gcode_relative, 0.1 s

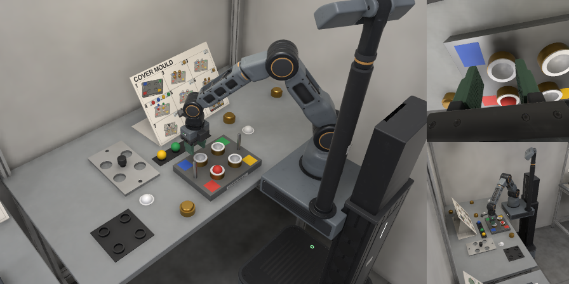R 427 284 975, 0 1 -100, -1 -100 -1, 47. Base. Camera -421 1027 1967, 54 -53 -65, -70 -72 1

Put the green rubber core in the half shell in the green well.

G91 G1 X24.0 Y0.6 Z-1.9
